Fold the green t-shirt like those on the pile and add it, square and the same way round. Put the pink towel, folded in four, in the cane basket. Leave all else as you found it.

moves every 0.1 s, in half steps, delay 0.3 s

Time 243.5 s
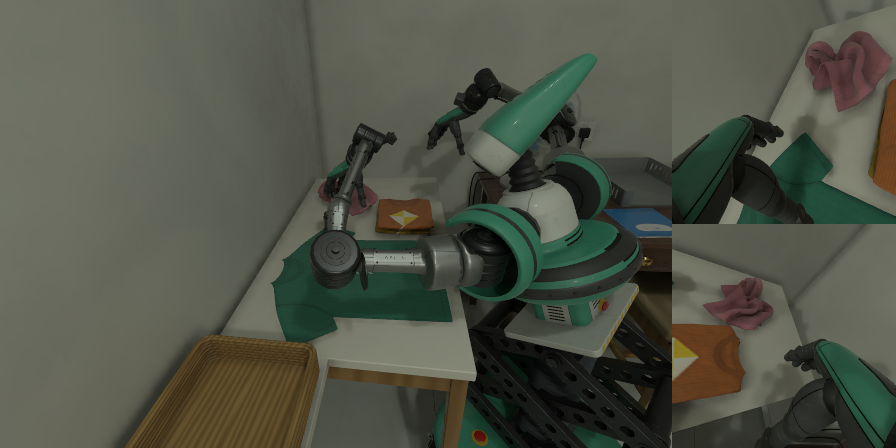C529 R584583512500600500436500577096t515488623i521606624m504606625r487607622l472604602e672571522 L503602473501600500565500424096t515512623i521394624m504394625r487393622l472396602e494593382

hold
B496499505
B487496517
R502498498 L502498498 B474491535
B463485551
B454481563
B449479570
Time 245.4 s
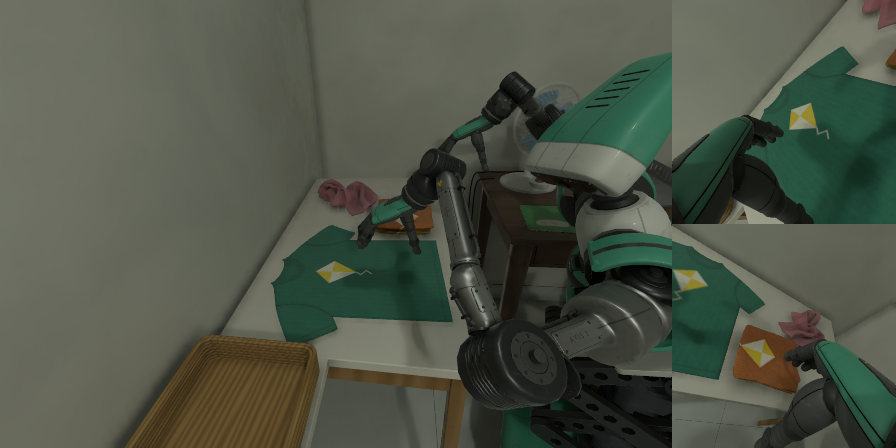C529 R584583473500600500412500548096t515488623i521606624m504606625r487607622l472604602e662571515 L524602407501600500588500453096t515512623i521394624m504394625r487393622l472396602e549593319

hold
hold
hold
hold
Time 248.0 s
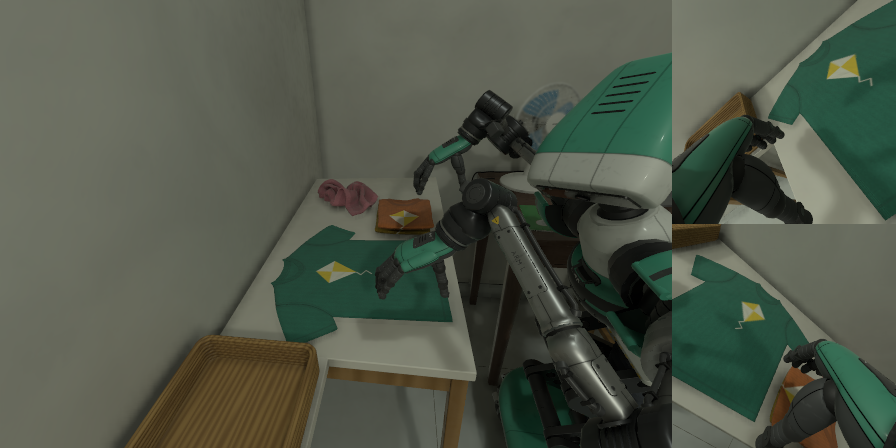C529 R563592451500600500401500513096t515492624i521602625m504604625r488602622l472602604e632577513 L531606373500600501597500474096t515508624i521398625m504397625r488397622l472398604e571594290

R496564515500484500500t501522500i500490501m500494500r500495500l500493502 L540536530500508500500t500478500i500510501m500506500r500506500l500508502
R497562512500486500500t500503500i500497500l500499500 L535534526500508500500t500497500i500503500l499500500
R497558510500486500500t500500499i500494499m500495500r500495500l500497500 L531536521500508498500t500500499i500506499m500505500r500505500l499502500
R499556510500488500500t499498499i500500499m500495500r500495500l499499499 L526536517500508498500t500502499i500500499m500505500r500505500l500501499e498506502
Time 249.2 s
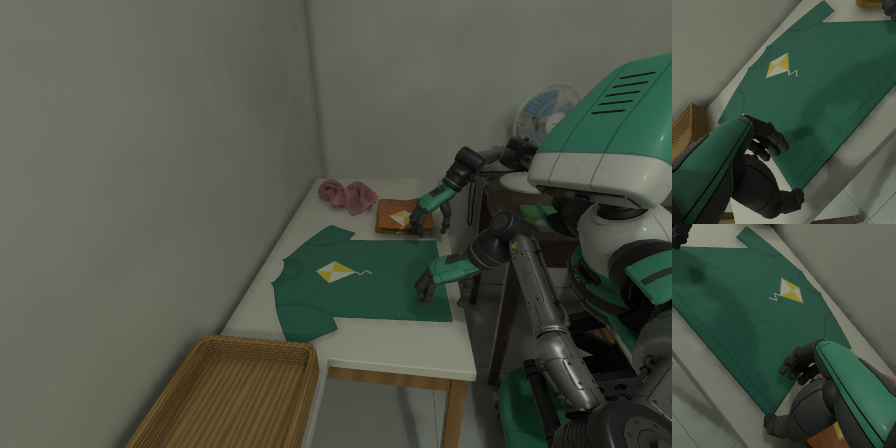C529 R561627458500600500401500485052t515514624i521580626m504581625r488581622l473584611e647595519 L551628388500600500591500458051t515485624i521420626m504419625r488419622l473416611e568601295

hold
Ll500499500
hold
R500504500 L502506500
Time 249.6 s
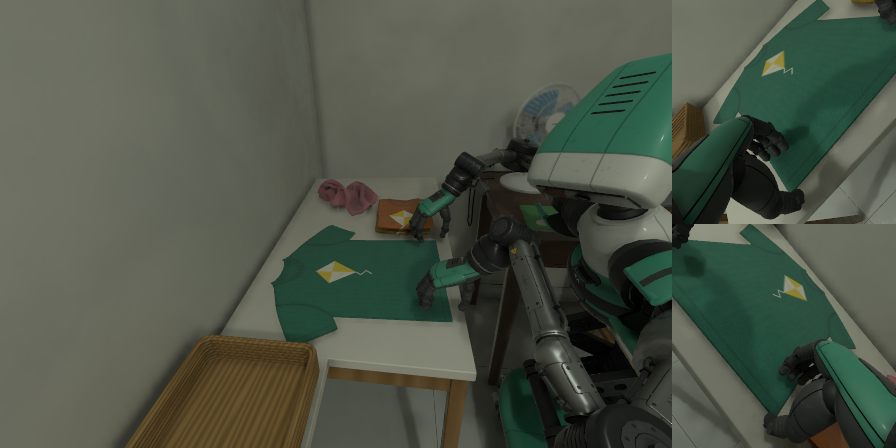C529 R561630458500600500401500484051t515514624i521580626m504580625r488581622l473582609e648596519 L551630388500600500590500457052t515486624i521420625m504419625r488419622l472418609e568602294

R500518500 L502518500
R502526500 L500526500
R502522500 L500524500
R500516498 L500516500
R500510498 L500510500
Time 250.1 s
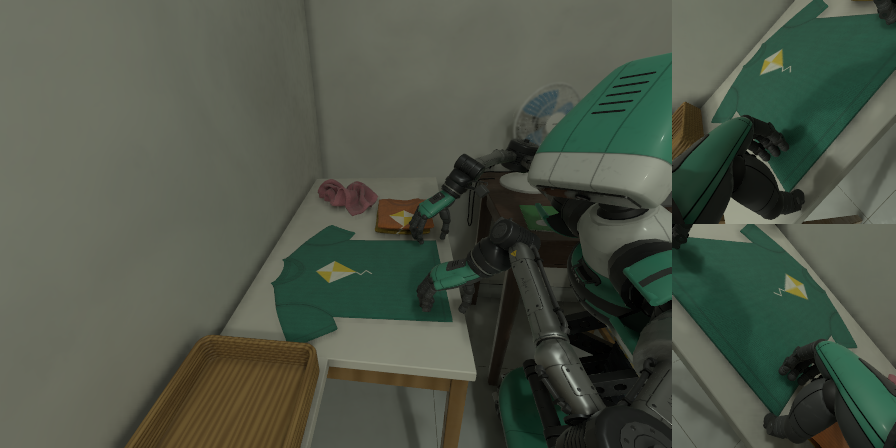C529 R561632458500600500401500483052t515514624i521580626m504580625r488581622l473583609e648597519 L551633388500600500590500457052t515486624i521420625m504419625r488419622l472417609e568602294

R500508500
R500508500i500501500 L500508500i500499500
L500508500500500498500
Ri501502500
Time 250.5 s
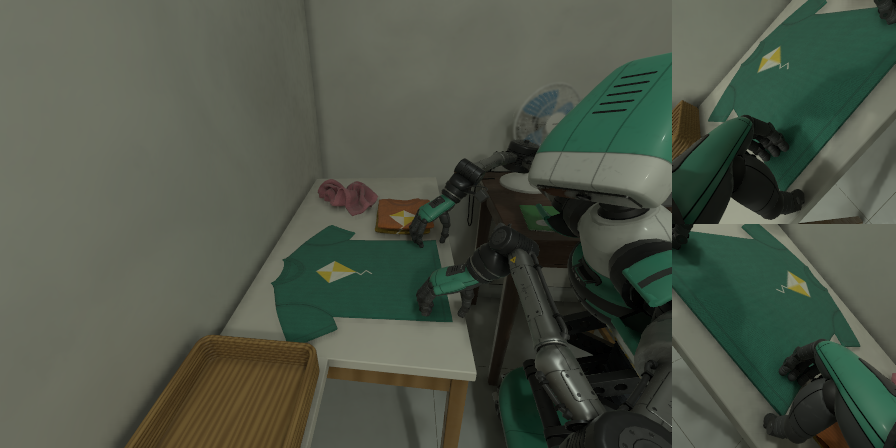C529 R561635458499600500401499484051t515514624i521579625m504580625r488581622l473583609e649597519 L551635388499600500590501457051t515486624i521420625m504420625r488419622l472417609e568604294

hold
Rt500503500i501498500m500498500r500497500l500498500 L500506500t500497500i500502500m500502500r500503500l500503500
Rt500504500i500498500m500499500r500493500l500493500 Lt500495500i500505500m500505500r500505500l500505500
Rt501517498i500492500m500496500r500494500 Lr500505500l500505500
R502506500t502531493i499484498m500492499r500496500 Lt499500500i500501500m500501500l500504500
Rt503538487i499478495m500488497r500497500l500497500 Lt500491499i500504500m500501500r500504500l500504500
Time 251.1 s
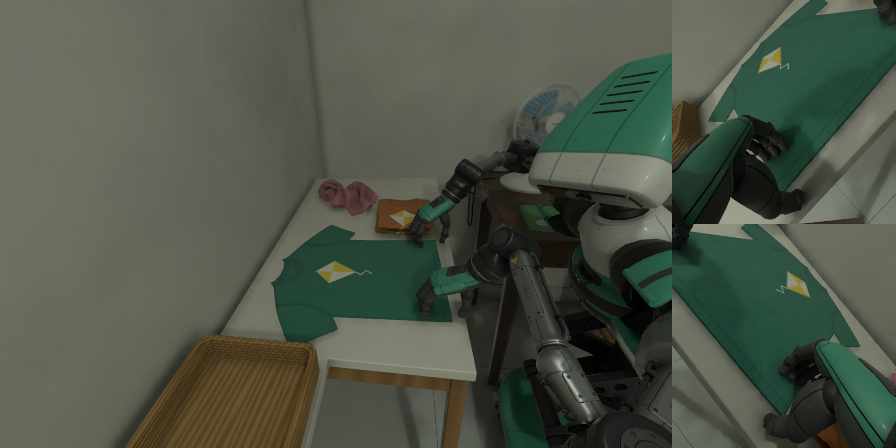C529 R561635458498600500401498484050t515514624i521579625m504579625r488580622l473582609e649598519 L551635388499600500590501457050t515486624i521420625m504420625r488420622l472418609e569604293

Rt499490502i500501501m500499501r500501500l500501500 Lt501482497i500510499m500504500
Ri501510502 Lt502474494i500514498m500506499
Rt498470507i501516503m500507503 Lt500505501i500501501m500502501r500498500l500498500
Ri501513501m500506502 Li500496501m500499501
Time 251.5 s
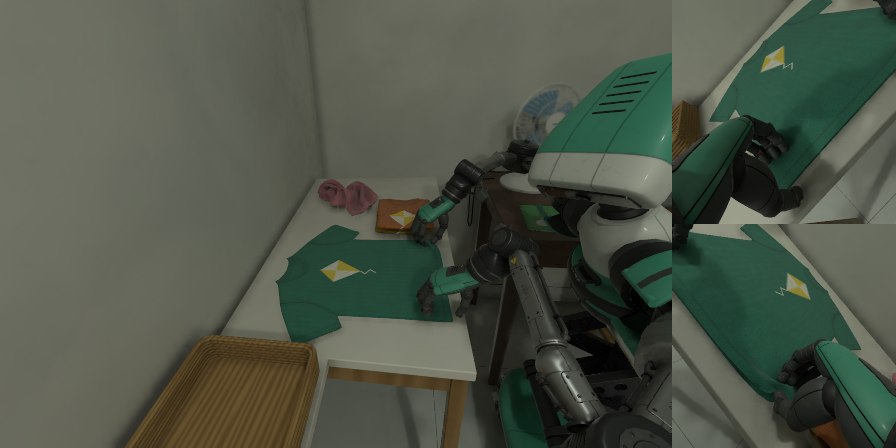C529 R561635458499600500401499484005t517546617i520563623m504570623r488574622l473576609e649598519 L551635388499600501590501457042t515480624i521422625m504423625r488425622l472424609e569604293

Rt500490501i501510501 Li501492501
Rt500496500m500504501 Li501493501m500498501
Rt500501500 Li501493501m500498501
Rt500505500i501500500m500499501r500497500l500498500 Lt500496500i500500501m500502501r500503500l500503500
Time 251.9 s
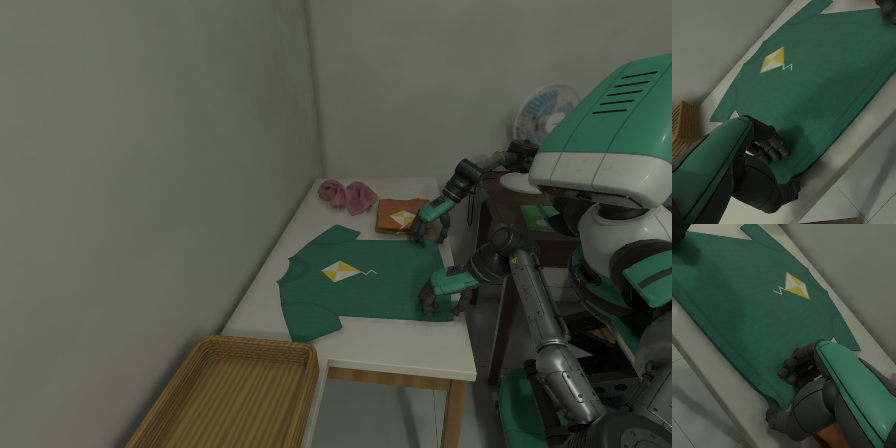C529 R561635458499600500401499484042t515518624i521576625m504575625r488576622l473577609e649597519 L551635388499600500590501457034t515477624i521429625m504426625r488425622l472423609e569604293

Rt500506500i500495500m500496500r500495500l500495500 Lt500494499i500501500m500501500r500507500l500506500
Rt500505500m500495500 Lt501484497i500507499m500503499
Rt500504500i500495500m500495500 Lt500499500i500501500m500501500r500503500
Rt500501500i500499500m499500500r500498500l500498500 Lt500491498i500506499m500503500r500503500l500503500
Rt501514497i500492499m500497499r500497500l500497500 Lt501489497i499509498m500505499r500503500l500503500
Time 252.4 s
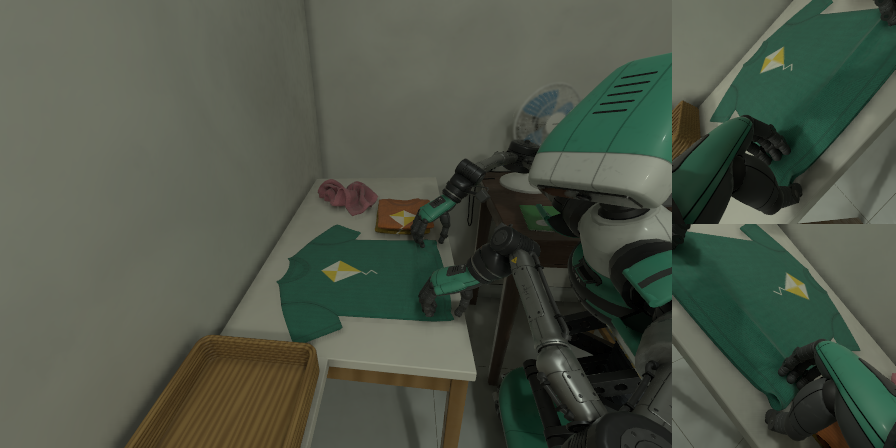C529 R561635458498600500401498483042t515519625i521577626m504575625r488573622l473575609e649597519 L551635388499600500590501457036t515478625i521427626m504427625r488427622l472425609e569604293

Rt502527492i499485497m500493498r500497500l500497500 Lt501484495i499511498m500506499
Rt504538484i499478494m500489497 Lt503476490i499515496m500508498r500503500l501503500
Rt503530486i499481494m500489497r500496500l500497500 Lt503475488i500516495m500509498r500503500l501503500
Rt502517491i500487495m500491498r500495500l500495500 Li500514495m500508498r500503500l500504500
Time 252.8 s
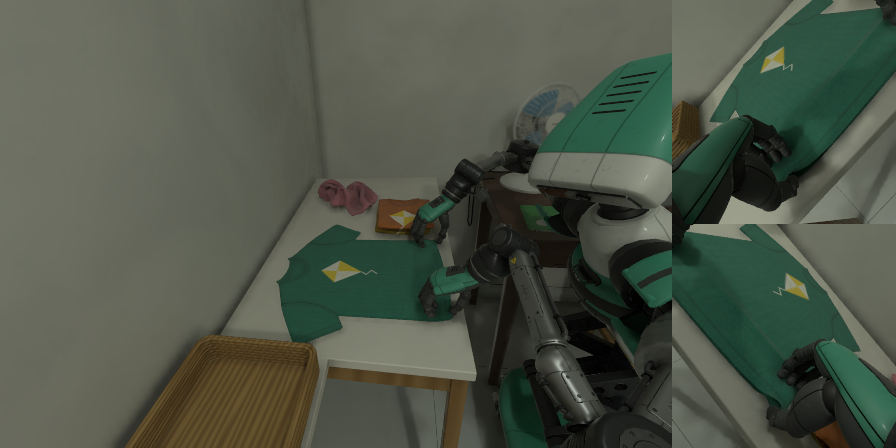C529 R561635458498600500401498483034t515524624i521573625m504572625r488570622l473571609e649598519 L551635388499600500590501457021t516467622i521432624m504430624r488432622l472430609e568604293

Rt502515493i500485495m500493499r500495500l500495500 Lt502483491i500515495m500507498r500504500l500504500
Rt502516492m500493499r500496500l500496500 Lt502483491i499517494m500506499r500504500l500504500
Rt502517491i499483494m500492498r500496500l500496500 Lt502483491r500504500l500504500
Rt502518491i499482494 Lt502483491i499519493m500505499r500503500l500503500
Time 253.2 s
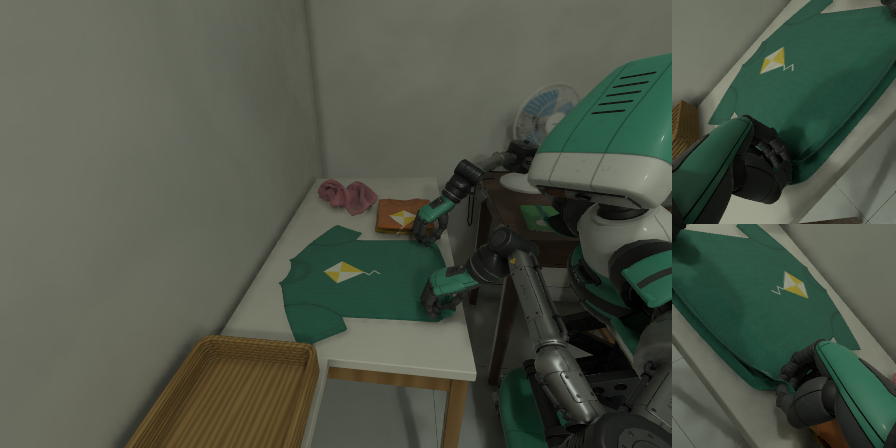C529 R561635458499600500401499483000t517548617i520562623m504562622r488565622l472568609e649598519 L551635388500600500590500457000t517451617i521439623m504439622r488436622l473434609e568604293

Rm501491497r500497500l500497500 Li499519493m501506499r500503500l500503500
Rt503519490i500481493l500498500 Lt502483491i498520493r500503500
Rt503520489i500480493m501491497r500498500l500498500 Lt502483491m501507498r500503500l500503500
Rm500490497r500498500l500498500 Lt503482490i498520492
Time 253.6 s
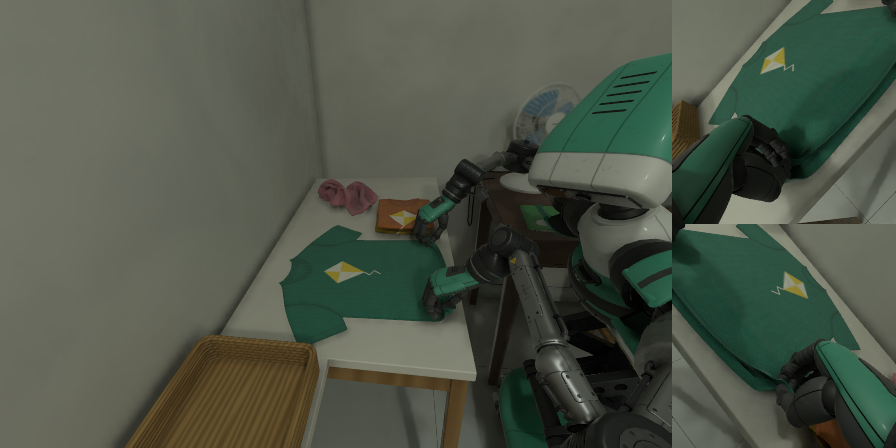C529 R561635458499600500401499483000t517549618i520562624m504561624r488560622l472562609e649597519 L551635388500600500590500457000t517449617i522439624m504442623r488440622l472439609e569604293

Lt503481489i499521492m500508497r500502500l500503500
R500504500t502522488i498479492m500490496r500498500l500498500 L500504498r500502500
R500498500m500489496r500498500 L500500498t504480488i500522491
R500490500t502523487l500498500 L498490496500498500500i502522491m501508497r500502500l500502500
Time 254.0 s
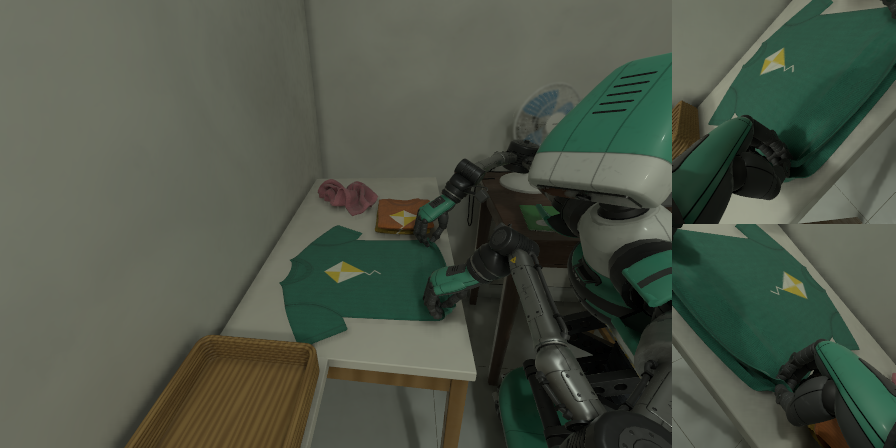C529 R561635458499600500401499484000t518548619i522561625m505560624r488558622l472560609e649597519 L551635388500600500590501457000t516448618i520440625m504443624r488444622l472442609e568604294

R500478498500502502500i497478491r500498500 L498478496500498502500
R500466496500506504500t502524487m501489495l500498500 L498466496502498504500t502483490i493516493m501508497r500502500l500502500
R501460494499506506500t502524486i498477490e496484500 L498460496503498506500r500502500
R501456494499506506500m501489495r500499500 L497456492503496508500l500501500
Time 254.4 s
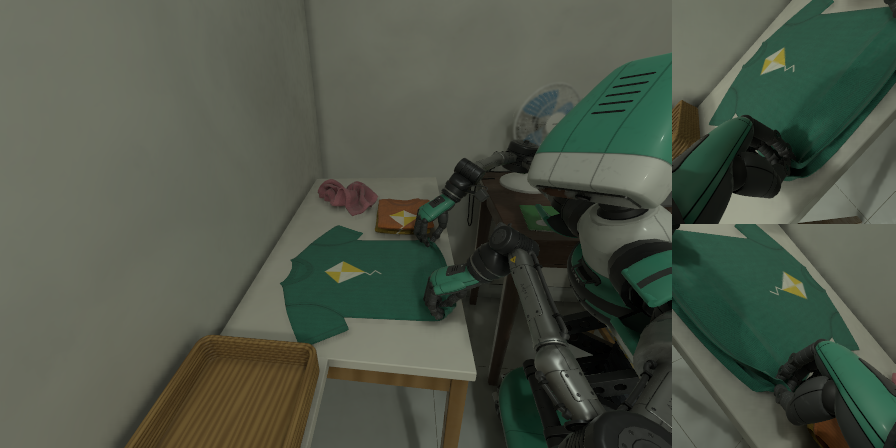C529 R561634458499600500401499484000t518548619i523561626m503560625r488556622l472558609e648597519 L551634388500600500591500457000t518444616i527446624m504445623r488446622l472444609e568604293

R499454492499506508500t503524486i499476490m501488495 L495452491503496508500t504486491i496517492m501509496r500502500l500502500e504476496
R499452490499508510500 L493450489503496510500e505476495
R496448486499508512500i497476490r500499500 L490448487503494512500e507478491
R496446486500508514500 L492448485506494513500
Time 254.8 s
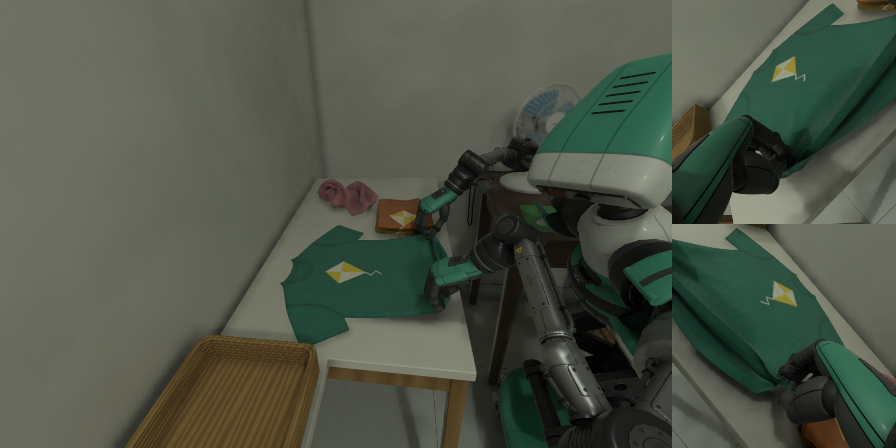C529 R561627457495600500401495487000t519548620i524562626m504560625r488554622l472556609e648595519 L550627387496600502591505459000t515440615i523447624m503445624r488448622l472446609e569601293

R496448484500508514500l500499500 L492450485506494513500i497518491
R498456486499508512500 L492456487505496511500
R497464488499506510500 L493464491503496510500
R499476492499504508500 L495474493503496506500
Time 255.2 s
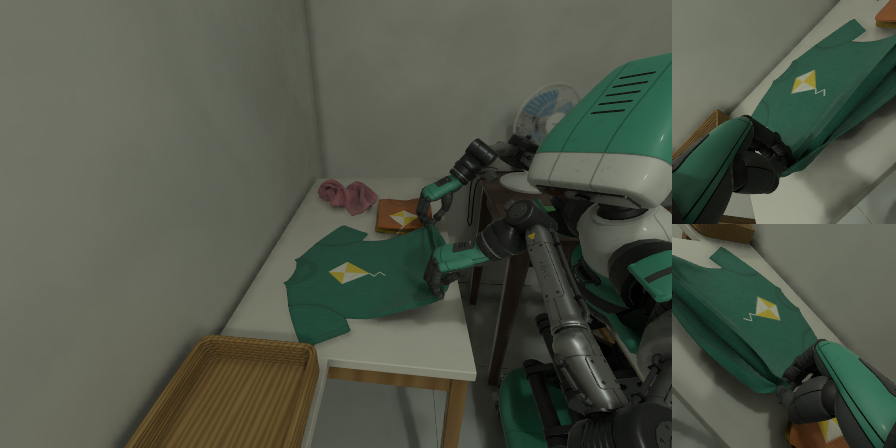C529 R560616455487599499401487493000t516549620i515562625m503558625r488553622l472556609e646592519 L548616385488599505592513463000t515440615i523447624m503445624r488449622l472447609e570597292

R500486496 L498486496500498504500
hold
hold
hold
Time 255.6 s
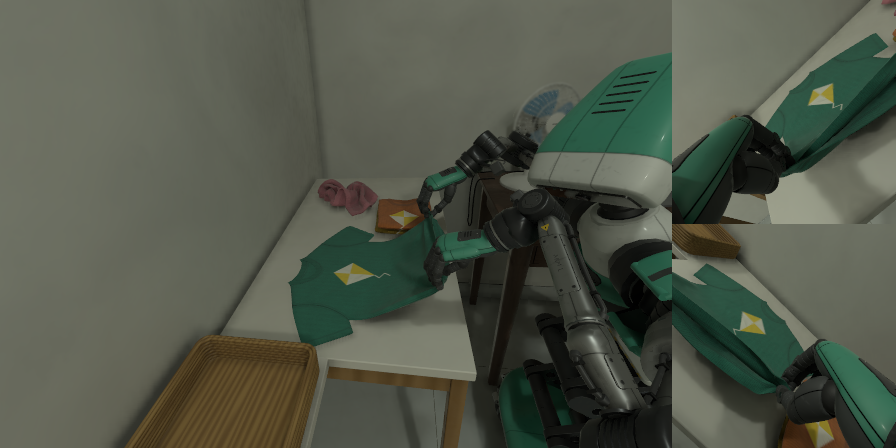C529 R559609452480598499402480497000t516549620i516562625m503558625r488553622l472555609e644590518 L547609383481598507592520466000t514440615i522446624m503445624r488449622l472447609e571595290

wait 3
R500498500 L500498498
R500488498500500502500 L500488498502500502500
R498474496501500506500 L498476496503498506500
R497458494501502510500 L495458495503498510500
R495446495499502512500i504475490 L495446493503498512500
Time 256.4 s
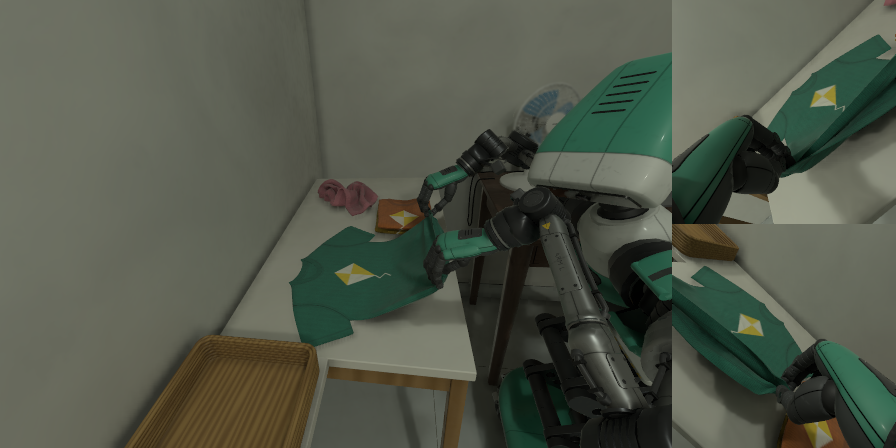C529 R559608452479598499402479497000t516549620i516562625m503558625r488553622l472555609e644590518 L547608383480598507592521466000t514440615i521446624m503445624r488449622l472447609e571595290

R495438493500502514500 L495438493504498514500
R495436493500502516500 L495436493504498514500e504476498
R495436493500502516500e493476493 L495436493506498513500
R497434492500502516500 L497436492506498513500
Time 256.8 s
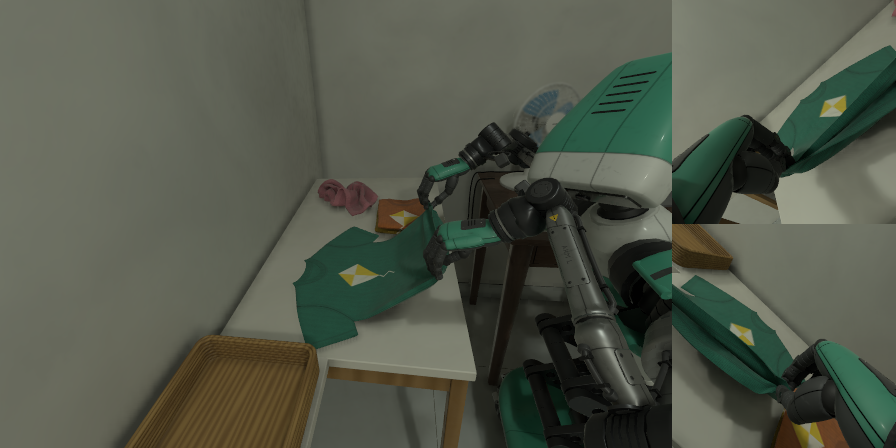C529 R558601451474596500404474498000t516549620i516562626m503558625r488553622l472555609e643588518 L546601382475596509591527468000t514440615i521446624m503445624r488449622l472447609e572593290

R499432492500502516500 L499434492506498515500
R499436494500502514500t503525486 L499436492504498516500
R498436496500500514500 L499436494504500514500
R499436494500500514500 L499436494504500514500
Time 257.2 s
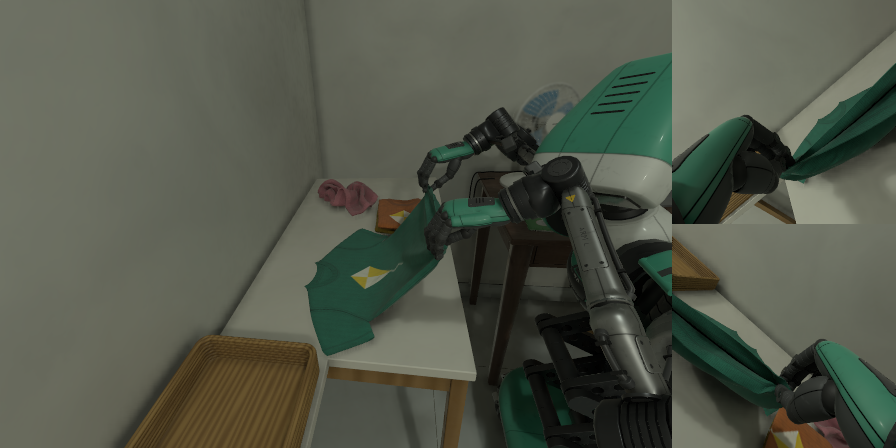C529 R557587450463593500407463499000t517549620i518562626m504558625r488553622l472555609e641584517 L544587380466593512588536470000t514440615i521446624m503445625r488449622l472447609e573588290

R502436496500502514500t503525485m501488494r500499500 L502434496506500513500
R502436496500502514500i501473489 L502436496506498513500
R502436496502500514500 L502436496506498513500
R502436496502500514500l500499500 L502436498504500514500
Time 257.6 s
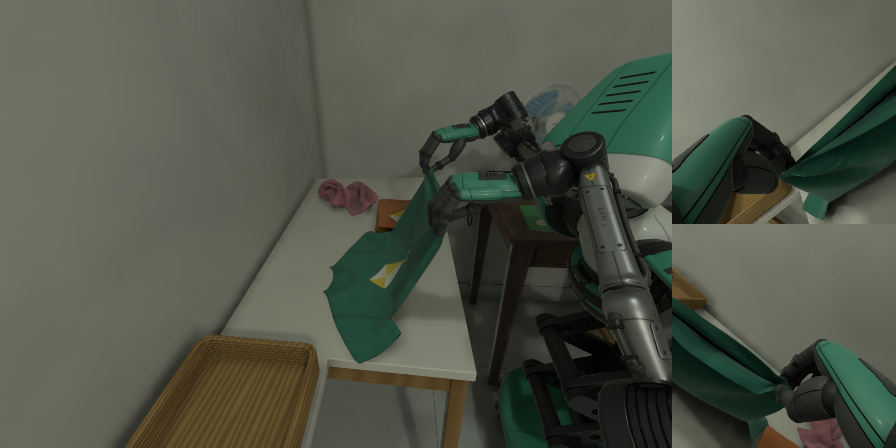C529 R556574449454589500411454500000t517549620i518563626m504559626r488553622l472555609e639580515 L544574379457589514584546471000t514440615i521446624m503445625r488449622l472447609e573584291

R504436498500500516500m501487494 L502436498504500514500
R504436498500500514500i495474489 L504436498504500514500e505474507
R506436497500500514500 L506438497506500513500
R508436497500500514500 L508436497506500513500
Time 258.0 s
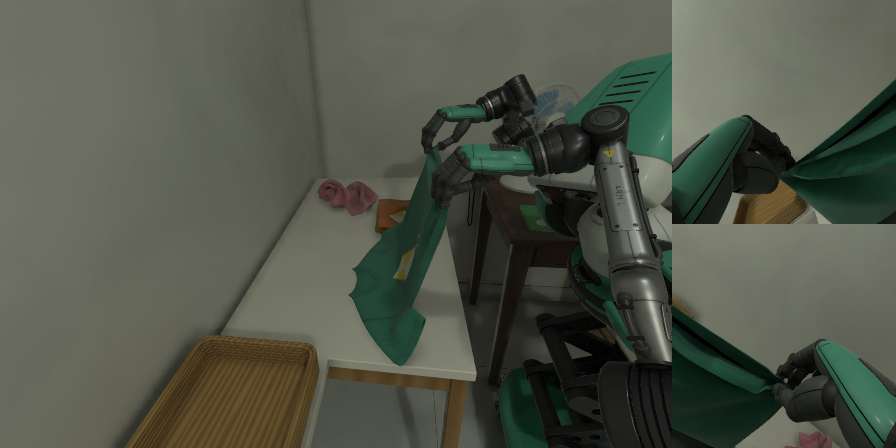C529 R556561448446584501416446500000t521549620i525562626m504558625r488552622l472555609e637577514 L544561378449584517580554474000t514440615i521447624m503444625r488449622l472447609e572580294

R508438497500500514500e487488491 L508436497504500514500
R508438499502500514500e477492491 L508436497504500514500
R510438497502500514500 L510438497504500514500
R510436497500500514500 L510438497506500513500
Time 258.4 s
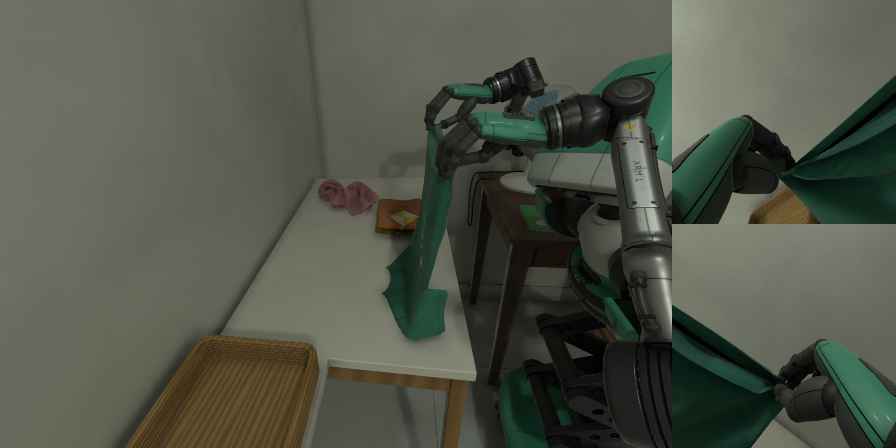C529 R557548447438578500422438501000t518549620i520563626m504557625r488552622l472554609e635573512 L544548378441579520575562476000t514440615i521447624m503444625r488449622l472447609e573575295

R512436497500500514500 L512438497506500513500
R512438497500500514500e486484487 L512438497503500512500
R512444499499500512500e479490488 L512444497503500512500
R510452499501500510500 L512452497503500510500
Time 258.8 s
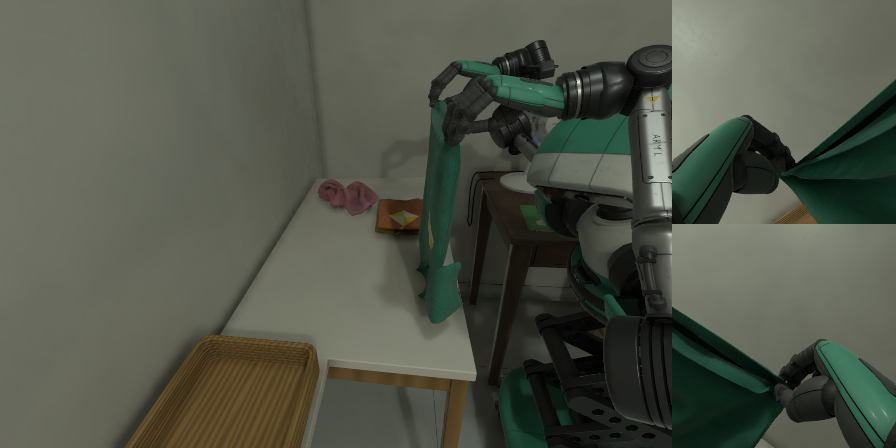C529 R558535447431572501428431500000t518549620i520563627m504557625r488552622l472554609e631571510 L546535377434572522569569477000t514440615i521447624m503444625r488449622l472447609e573571298

R508462499501500508500 L510462499503500508500
R508472497501500506500 L508472499503500506500
R504484500 L504484500
L500494500500500502500
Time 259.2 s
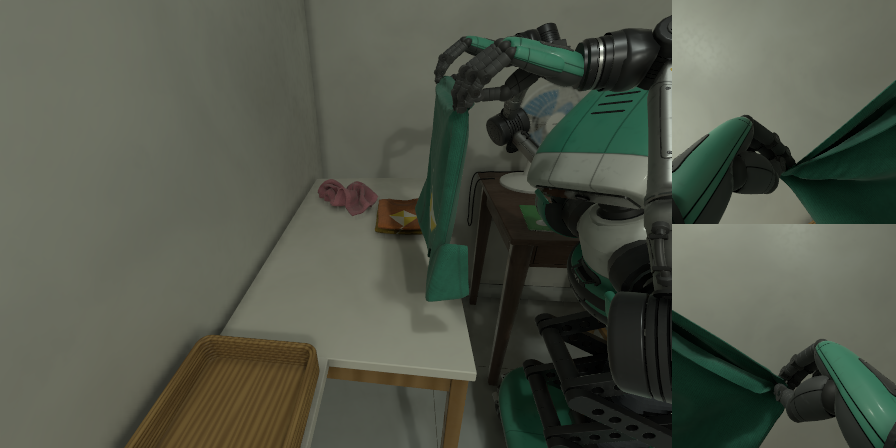C529 R560523447425566501434425500000t518549620i520563627m504557625r488552622l472554609e628568507 L548524377429567523563575479000t514440615i521447624m503444625r488449622l472447609e574566301

hold
L500500500
hold
hold
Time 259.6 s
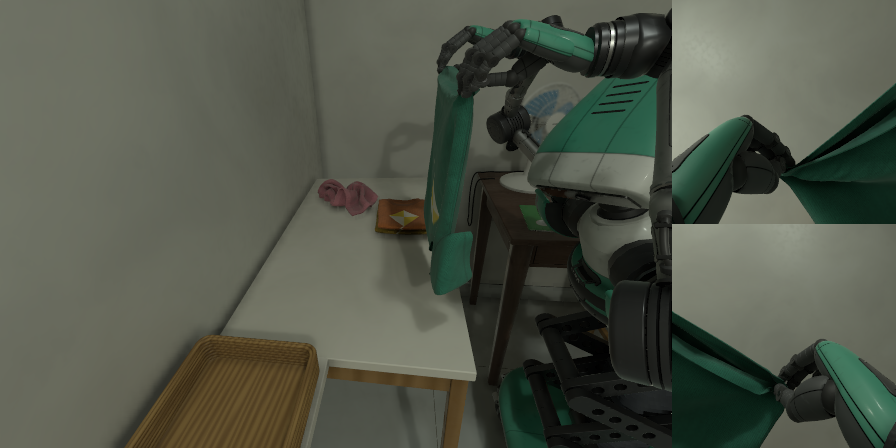C529 R561520446424565501435424500000t518549620i520563627m504557625r488552622l472554609e628566506 L549520377427565524561576480000t514440615i521447624m503444625r488449622l472447609e574565302

hold
L502498500
hold
hold
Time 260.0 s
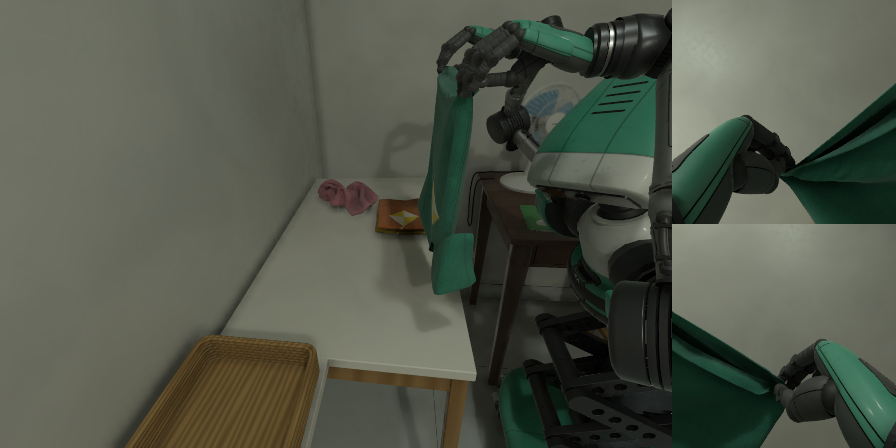C529 R561520446424564501436424500000t518549620i520563627m504557625r488552622l472554609e628566506 L548520377427564524561576480000t514440615i521447624m503444625r488449622l472447609e574565302

hold
hold
hold
hold
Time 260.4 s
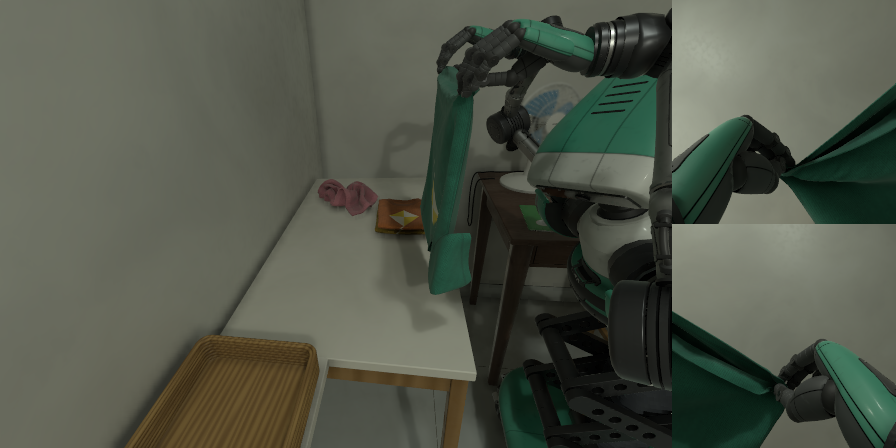C529 R561520446424564501436424500000t518549620i520563627m504557625r488552622l472554609e628566506 L549520377427564524561576480000t514440615i521447624m503444625r488449622l472447609e574564302

hold
hold
hold
hold
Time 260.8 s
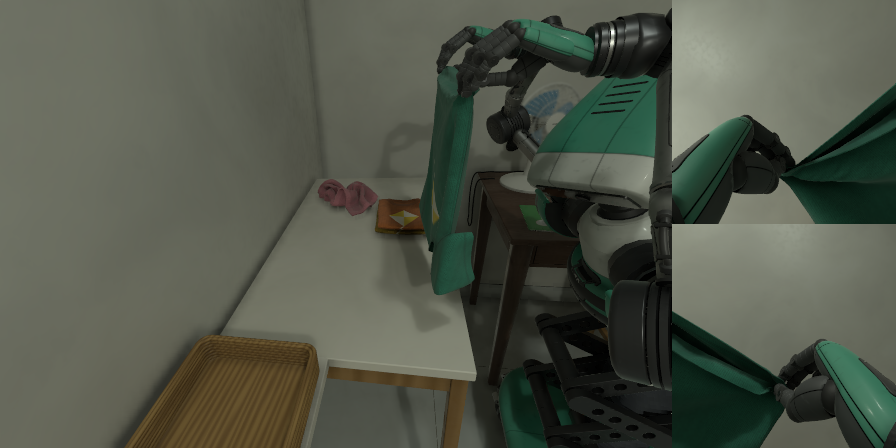C529 R561520446424564501436424500000t518549620i520563627m504557625r488552622l472554609e628566506 L549520377427564524561576480000t514440615i521447624m503444625r488449622l472447609e574564302

hold
hold
hold
hold
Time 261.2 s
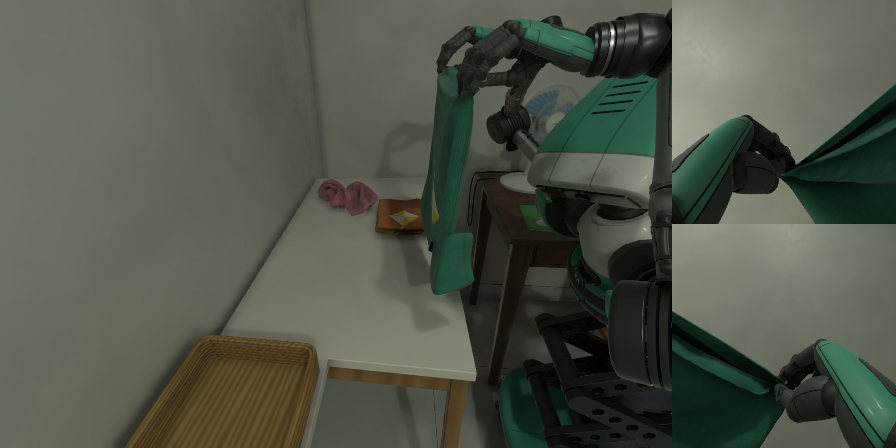C529 R561520446424564501436424500000t518549620i520563627m504557625r488552622l472554609e628566506 L549520377427564524561576480000t514440615i521447624m503444625r488449622l472447609e574564302

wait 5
R514500498500500502500 L512500497500500502500
R526500495500500504500 L525500493500500504500
R540500493499500506500 L539500491501500506500e513494486
R547502490499500506500e509504505 L547502490503500506500
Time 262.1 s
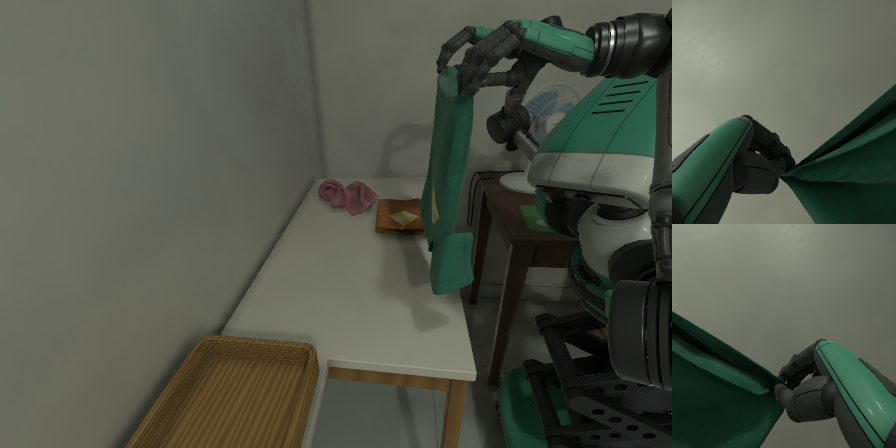C529 R561520446424564501436424500000t518549620i520563627m504557625r488552622l472554609e628566506 L549520377427564524561576480000t514440615i521447624m503444625r488449622l472447609e574564302

R547504492501500506500e500508504 L547504490503500506500
R541506491500500504500e496508502 L543506491500500504500
R534508494500500504500e506504503 L535508492500500504500
R530508495 L530508495
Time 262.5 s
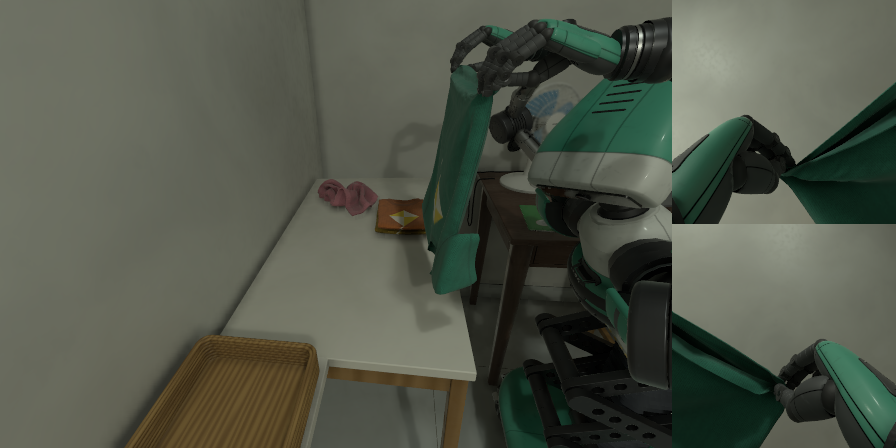C529 R569520445421561501439421500000t518549620i520563627m504557625r488552622l472554609e630567508 L557520375425561525558579481000t514440615i521447624m503444625r488449622l472447609e576564300

R524508497500500502500 L522508495500500502500
R516510498 L514510496
R504514500 L504512498
R496516500500500498500 L496516500
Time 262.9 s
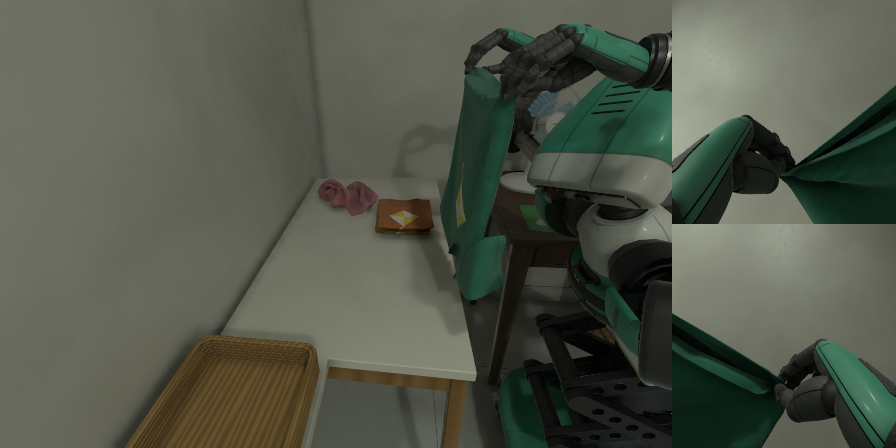C529 R576521444419559501441419500000t518549620i520563627m504557625r488552622l472554609e631568508 L563521374424559526556581481000t514440615i521447624m503444625r488449622l472447609e578563299

R488522501 L488524503500500498500
R482530504500500496500 L482530504500500496500
R474538505499500494500 L474536505497500494500
R468540506499500492500 L468540506497500492500
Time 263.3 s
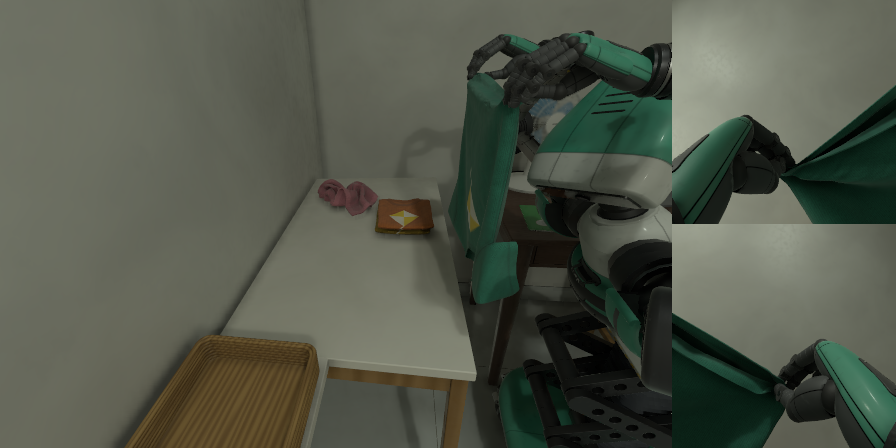C529 R576525443419559501441419500000t518549620i520563627m504557625r488552622l472554609e632570509 L564524374423559525556581481000t514440615i521447624m503444625r488449622l472447609e578564298

R466542506501500492500 L466544506497500492500
R464544506501500494500 L464546506497500494500e498528482
R463546508499500494500 L462546506497500494500
R461546509499500494500 L461546509497500494500
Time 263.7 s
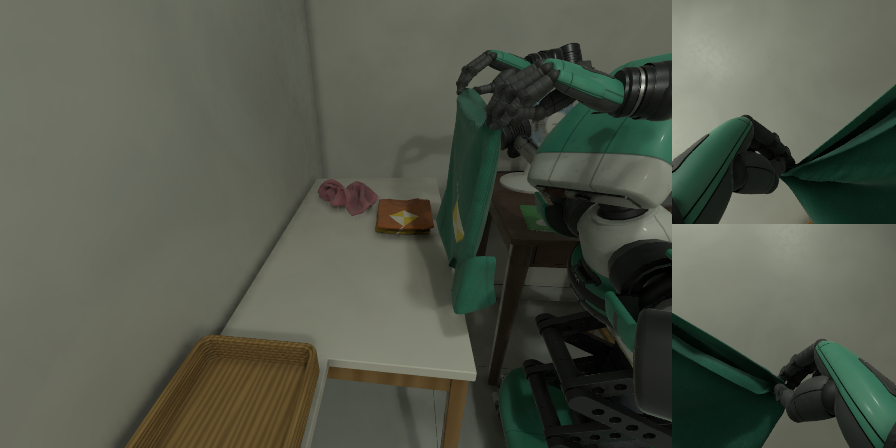C529 R571532444422562500438422501000t518549620i520563627m504557625r488552622l472554609e632573511 L558532375426563525560578480000t514440615i521447624m503444625r488449622l472447609e576569296

R455550509499500492500 L455548509497500492500
R449554510501500492500 L451552510497500492500
R445556510501500492500 L445556510497500492500
R443556511499500490500 L443558511497500490500
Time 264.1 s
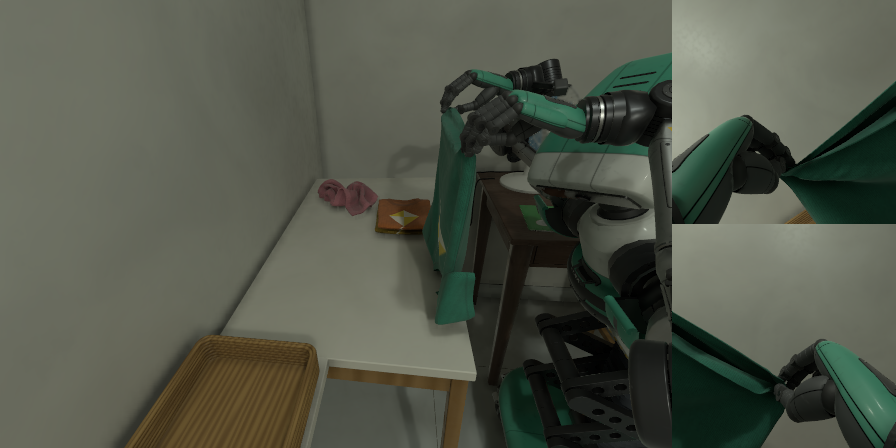C529 R563542446425566501434425500000t518549620i520563627m504557625r488552622l472554609e632578513 L551542377429566523563575479000t514440615i521447624m503444625r488449622l472447609e575574293

R441558511499500490500 L439558511497500490500
R437558511499500492500 L437558511497500492500e497528490
R435560512501500492500e490518501 L437558513497500492500
R437558511499500492500 L437558513497500492500
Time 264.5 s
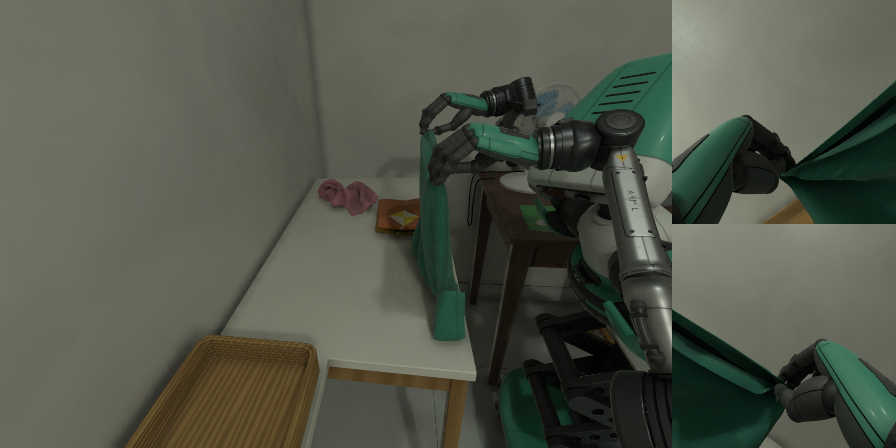C529 R552554448430571500429430500000t518549620i520563627m504557625r488552622l472554609e631583514 L539554378433571522568570477000t514440615i521447624m503444625r488449622l472447609e574581291

R439556511499500492500 L439558513497500492500
R439558511499500492500 L439556511499500492500
R439556511501500492500 L439556511499500492500
R439554513501500492500 L439554511497500494500
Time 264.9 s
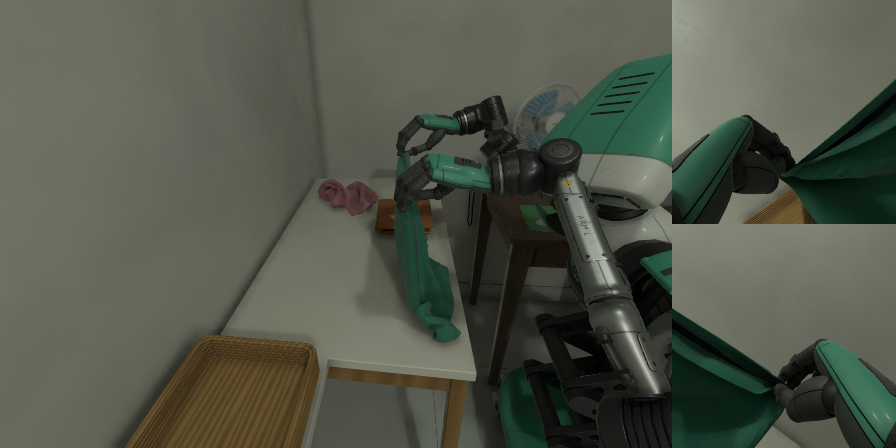C529 R539566450434575500425434500000t518549620i520563627m504557625r488552622l472554609e629587514 L526566381438575520572566476000t514440615i521447624m503444625r488449622l472447609e573587290

R439554513499500494500 L439554513497500494500
R437556511499500494500 L439554513497500494500e491518509
R437556511499500494500 L439556513499500494500e491514511
R437554511499500494500 L437554511499500494500
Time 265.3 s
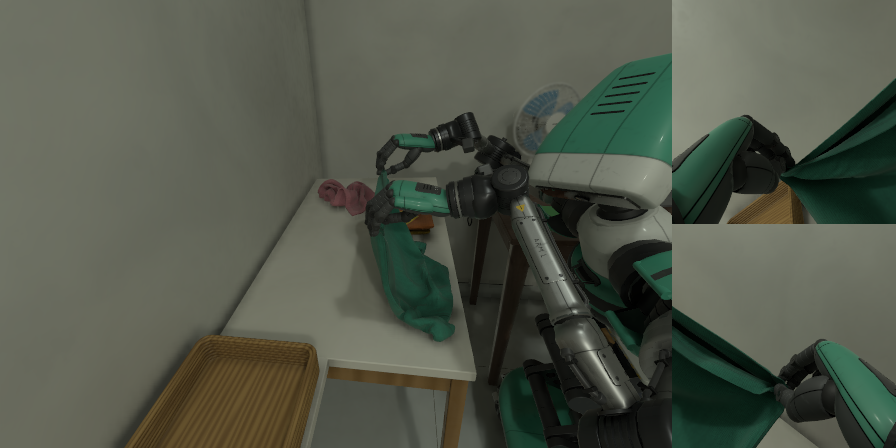C529 R526578453439579500421439500000t518549620i520563627m504557625r488552622l472554609e624591513 L514578383442579519575561475000t514440615i521447624m503444625r488449622l472447609e571593291

R437556511499500494500 L437556511497500494500
R435552512499500494500 L435552514497500494500
R437552511499502494500 L437552513497500494500
R437550513501502494500 L437550511499500494500
